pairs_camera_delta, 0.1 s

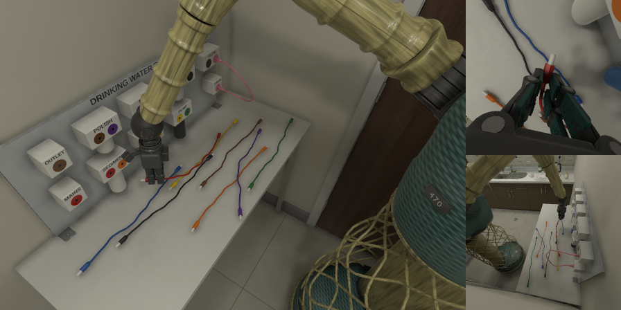R -255 74 940, -9 68 72, -11 -73 67, 13. Base. Camera 867, 4 -69 -72

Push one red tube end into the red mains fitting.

position x=-25 y=+30 z=-46 rotation rx=-0.5 ry=+7.9 rz=+8.3 grip=-13 | base forward=+0 left=+0 turn_left=+0.0
